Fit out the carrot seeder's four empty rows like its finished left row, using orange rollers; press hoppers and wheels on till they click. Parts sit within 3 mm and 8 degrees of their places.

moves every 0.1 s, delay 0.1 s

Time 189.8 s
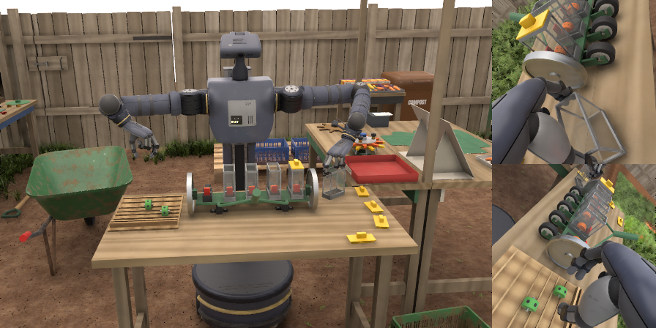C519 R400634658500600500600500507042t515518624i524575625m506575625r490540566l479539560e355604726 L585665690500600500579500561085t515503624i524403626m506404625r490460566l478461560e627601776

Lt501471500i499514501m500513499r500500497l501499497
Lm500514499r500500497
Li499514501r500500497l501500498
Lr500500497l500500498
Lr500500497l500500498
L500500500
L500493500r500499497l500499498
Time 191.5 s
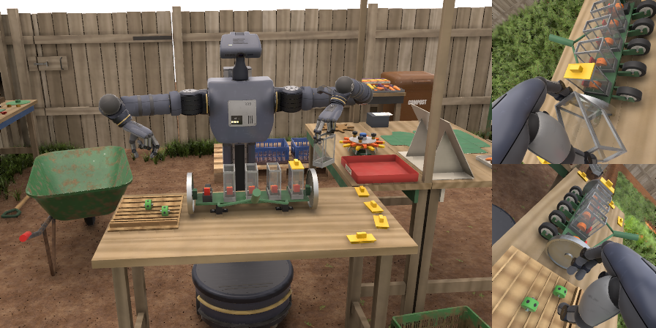C519 R400634658500600500600500507042t515518624i524575625m506575625r490540566l479539560e355604726 L569624686501600499565500576082t515501625i524404625m506404625r490457556l478458551e629603761

L456472487501490500500e494496438
L453477487501491500500
L452480487500491500500
L450487487500491501500
L449494486500491501500
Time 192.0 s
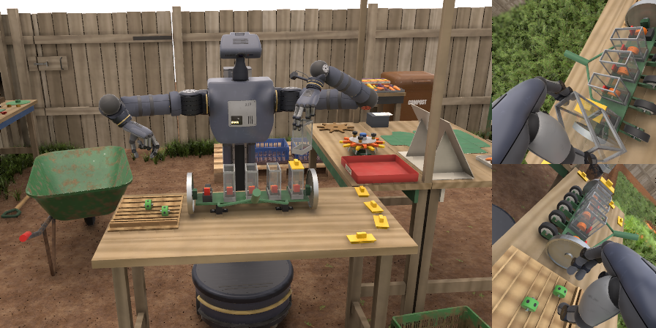C519 R400634658500600500600500507042t515518624i524575625m506575625r490540566l479539560e355604726 L548612679501600500552500585082t515501625i524404625m506404625r490457556l478458551e624599733

L449500485500491500500
L448502485500490500500
L448503486500490500500
L448504486499491500500e455483459
L448504486499491501500e452484464
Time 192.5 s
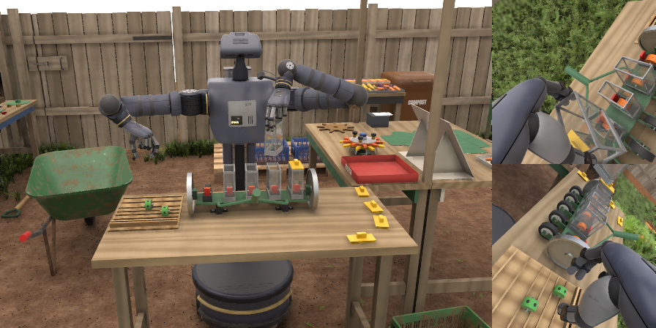C519 R400634658500600500600500507042t515518624i524575625m506575625r490540566l479539560e355604726 L519611672501600501536499593082t515501625i524404625m506404625r490457556l478458551e604591703

L448503486499491501500e449485468
L448503486500491500500
L449504486500491500500t500472499i500514501
L448503486499491500500
L449504486499491500500
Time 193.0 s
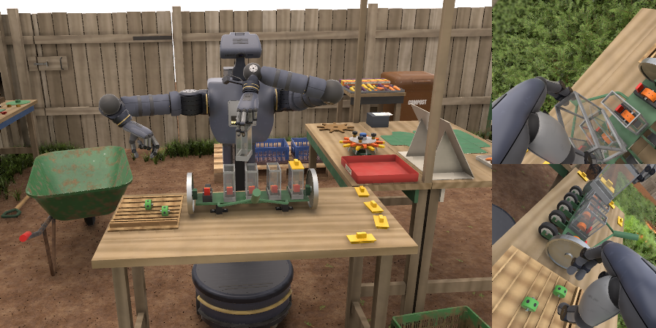C519 R400634658500600500600500507042t515518624i524575625m506575625r490540566l479539560e355604726 L490613664500600501520499598082t515501625i524404625m506404625r490457556l478458551e575583687

L451507487500491501500
L455512487500491501500e451498494
L462523489499492500500e459497498
L470534492499492500500e466503499
L479542494499493501500e475518496
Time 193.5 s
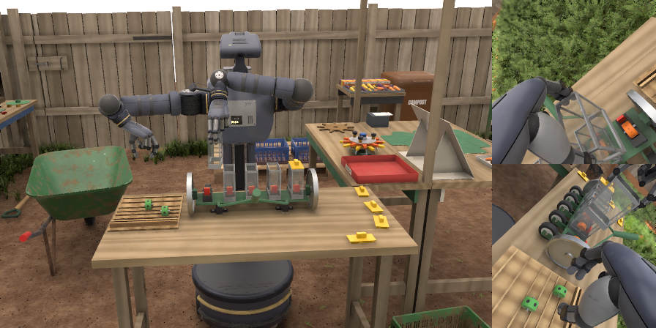C519 R400634658500600500600500507042t515518624i524575625m506575625r490540566l479539560e355604726 L465620657501600500503500600082t515501624i524404625m506404625r490457556l478458551e546581682

L486545496500494501500e483524495
L493540498
L498530499
L500516500
L501505501
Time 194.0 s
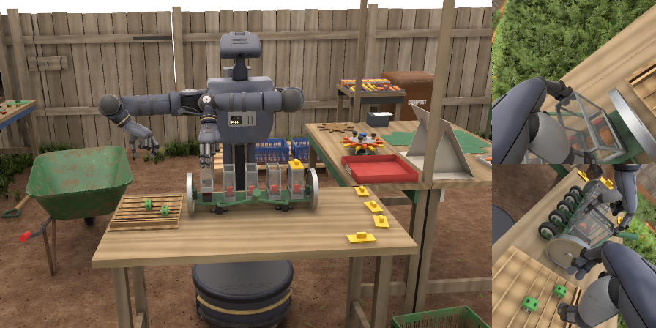C519 R400634658500600500600500507042t515518624i524575625m506575625r490540566l479539560e355604726 L457641655500600500494500600082t515501624i524405625m506404625r490457556l478458551e537591680

Lt502472500
hold
hold
L500499500500499499500
hold
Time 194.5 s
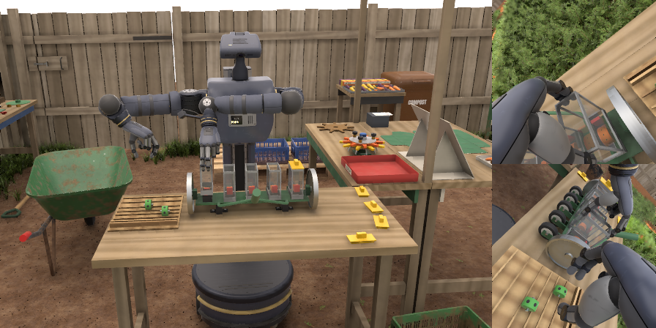C519 R400634658500600500600500507042t515518624i524575625m506575625r490540566l479539560e355604726 L458643655500600500494500600082t515501624i524405625m506404625r490457556l478458551e537592680

L500501501499500499500
L500503501
L500503500500500500500
L500503500
L500504500
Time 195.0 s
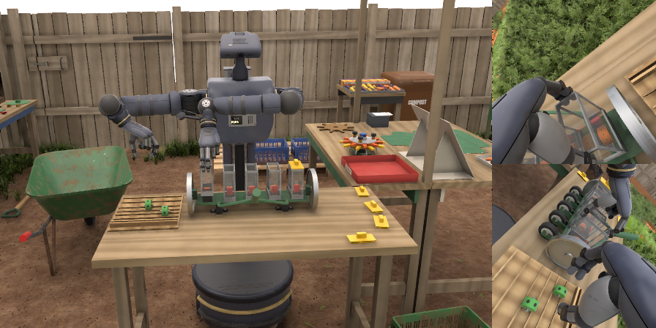C519 R400634658500600500600500507042t515518624i524575625m506575625r490540566l479539560e355604726 L457644655501600500493500600082t515501624i524405625m506404625r490457556l478458551e537592680

L500504501
L501504500
L501503500
hold
hold
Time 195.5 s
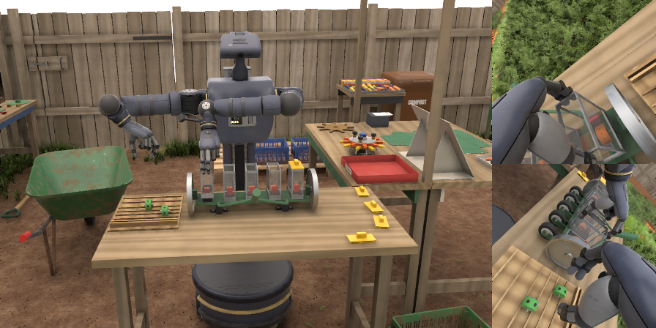C519 R400634658500600500600500507042t515518624i524575625m506575625r490540566l479539560e355604726 L458646655501600500494500600082t515501624i524405625m506405625r490457556l478458551e537593680

L500500500
hold
Lt503467499i499516501m499516499
L500503500t503461497i498519501m499519499
L500507500t503460497i498520501
L501509500
L500509500
L500509500
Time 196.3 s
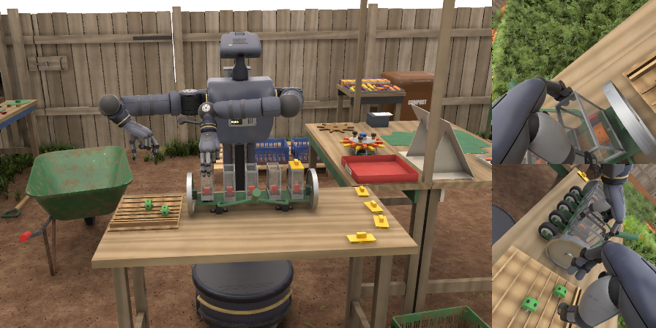C519 R400634658500600500600500507042t515518624i524575625m506575625r490540566l479539560e355604726 L458649655501600500493500600081t516501625i523405625m506405625r490457556l478458551e537595680

L500510500
L501514500e499514499
L501518500e499519499
Re500500500 L501520500t501459496m500519498e500517499
L501520500
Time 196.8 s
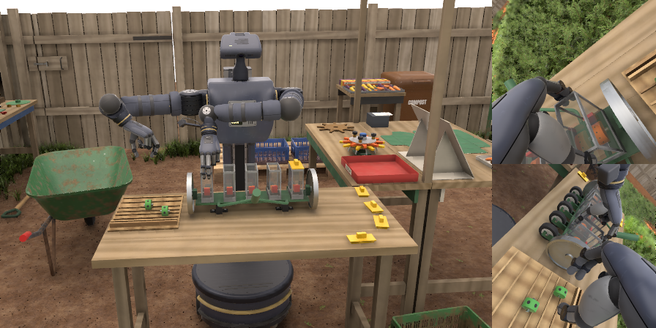C519 R400634659500600499600500506042t515518624i524575625m506575625r490540566l479539560e355605726 L457651655500600499493501600081t515501624i523405625m506405625r490457556l478458551e537599679

hold
L501518500
R499501497 L501513500
L501507500
L501502500
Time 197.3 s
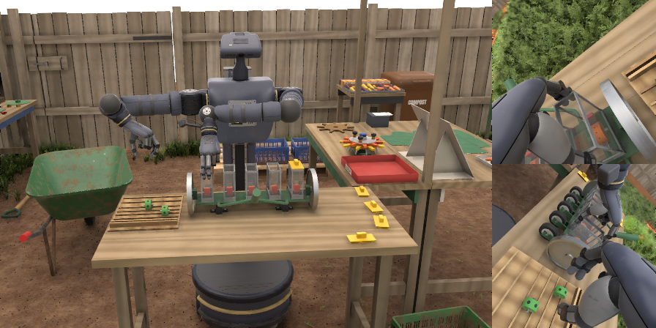C519 R400634659500600500600500507042t515518624i524575625m506575625r490540566l479539560e355604726 L457651655500600499493501600081t515501624i523405625m506405625r490457556l478458551e537600679

L501498500
L500497500
hold
hold
L501498500t500479501i500510501m500510500
L501499500t499500500i500501500m500501500
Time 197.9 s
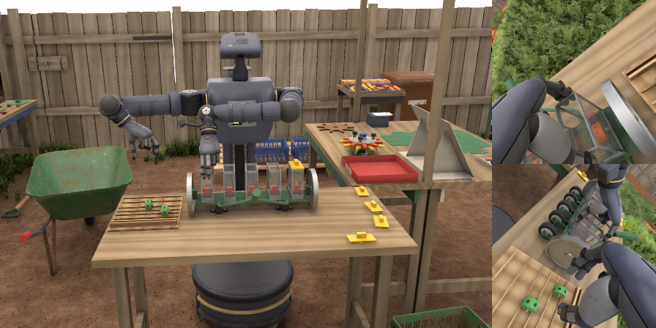C519 R400634658500600500600500507042t515518624i524575625m506575625r490540566l479539560e355604726 L457651655501600499493501600083t516503624i524405625m506405625r490457556l478458551e537599679

Lt500501500i500498500m500499500
Lt500502500i500497500m500497500
Lt500502500i500496500m500496500
L500500501t500507499i500493499m500493500r500501502l500501501
Lt500508499i500493499m500491500r500503503l501503503
L500499500m500494500r500502506l500501504
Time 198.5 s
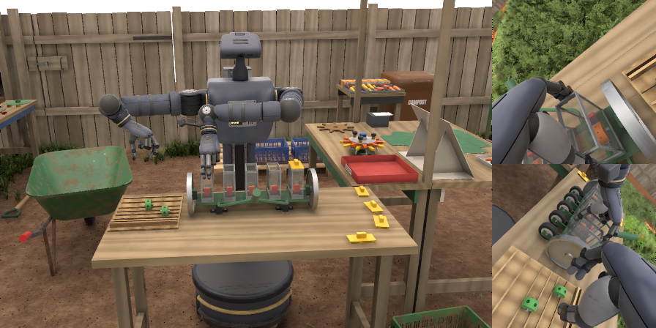C519 R400634658500600500600500507042t515518624i524575625m506575625r490540566l479539560e355604726 L458650655501600500493501600096t515509624i524397625m506398625r490458557l478459551e537599679

L500492500r500501504l500501503
L500484500r500500503l500499504
L500478501r500500502l501501504
L500477501r500500502l501501504
L500485500r500500502
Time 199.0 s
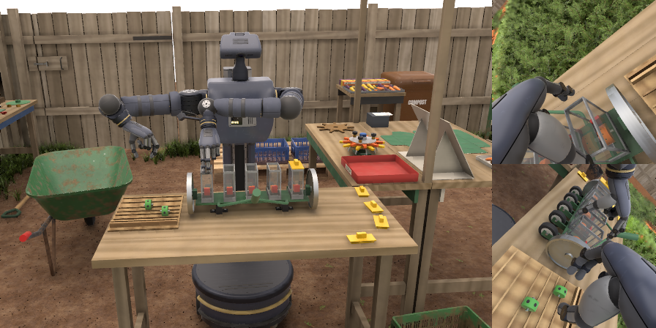C519 R400634658500600500600500507042t515518624i524575625m506575625r490540566l479539560e355604726 L457643655501600500493500600096t516513623i524394624m506394625r490460563l478461558e537596680

L501495500r500500502
Lr500500502
hold
L501500500t500496501i500504501m500505500
L506498500500501500500t500488501i500512501m500513500e507494500
L514495500500504500500i500513500m500513500e517489500
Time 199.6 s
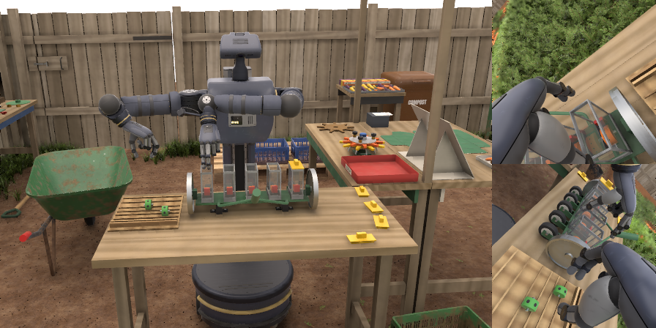C519 R400634658500600500600500507042t515518624i524575625m506575625r490540566l479539560e355604726 L458641655501600500494500600096t516510624i524397625m506397625r490460566l479461560e537595680

L528494501500507500500t499487500i500511500m500513500e534490500
L541494501500510500500t499487500i500512500m500512500e549496501
L550495501500512500500t500486500i500513500m500512500e560500505
L554496501501513500500t500487500i500512500m500512500e566501511
L554496501501514500500t500489500i500512500m500512500
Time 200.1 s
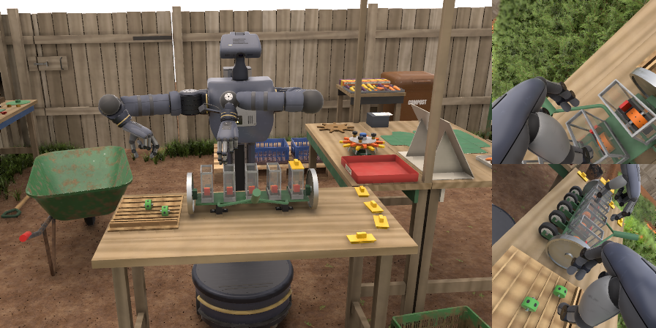C519 R400634658500600500600500507042t515518624i524575625m506575625r490540566l479539560e355604726 L478638655501600499511501599055t515489624i523419625m506418625r490460566l479461560e558591680

L553496501500514500500t500491500i500505500m500505500
L553497502500514500500t500498500i500505500m500505500
L554496501501514500500t500498500
L554496501501513500500t500498500m500502500e554506537
L554496501500513500500t501485497i499507498m500506498r500499498l500499498e549505541
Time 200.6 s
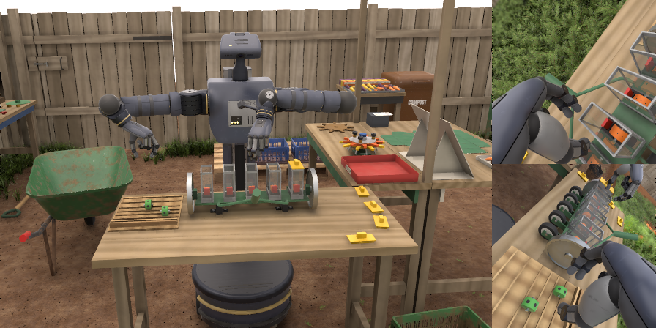C519 R400634658500600500600500507042t515518624i524575625m506575625r490540566l479539560e355604726 L507636655501600499537500593037t515480624i524428625m506428625r490460566l479461560e592595693

L554496501500514500500t500496500i500503500m500502500r499500500l500499500e543507543
L553497501500514500500t500502501i500498501m500499501r500500501l500500501
L554498501500514500500i501496501
L554499501501514500500
L553503501501514500500
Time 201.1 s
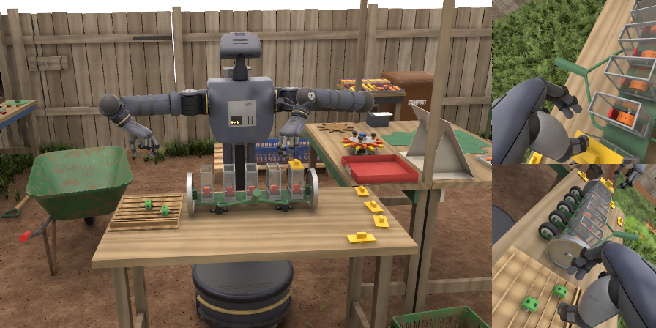C519 R400634658500600500600500507042t515518624i524575625m506575625r490540566l479539560e355604726 L537634656500600499559501580033t515477625i524429626m506429626r490460566l479461560e616600717

L552508501500514499500
L550514501500514499500
L549519501500514500500
L549523500500514500500e508505522
L548524500500514499500
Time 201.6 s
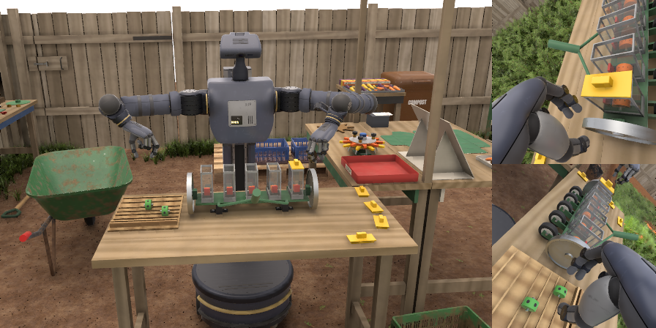C519 R400634658500600500600500507042t515518624i524575625m506575625r490540566l479539560e355604726 L565641656500600500578501563034t515478625i524429625m506429626r490460566l479461560e625605735

L547524501500514499500
L547525501500514500500
L548525501500514500500
L548525501500515499500
L547525501500515499500
